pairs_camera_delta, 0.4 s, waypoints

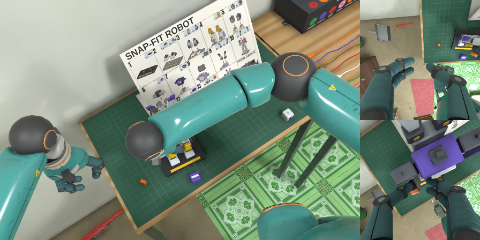R -45 72 802, 9 14 99, 99 -10 -8, 27, tips 0 -24 146, 12 20 147, -12 20 146. L -220 138 719, 11 47 88, 90 -43 11, 24, tips 0 21 146, 12 -19 146, -12 -20 147. Base. Camera 898, -12 -47 -88

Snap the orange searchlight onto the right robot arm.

R: position x=+4 y=-2 z=+1 rotation rx=-0.1 ry=+1.7 rz=-0.3 grip=-17 thumb thumb_x=+0 thumb_y=+9 thumb_z=-2 index index_x=+0 index_y=+0 index_z=+0 middle middle_x=+0 middle_y=+0 middle_z=+0 | L: position x=+0 y=-1 z=-1 rotation rx=+0.0 ry=+0.2 rz=-0.7 grip=-1 thumb thumb_x=+0 thumb_y=+0 thumb_z=+0 index index_x=+0 index_y=+0 index_z=+0 middle middle_x=+0 middle_y=+0 middle_z=+0 | base forward=+0 left=+0 turn_left=+0.0
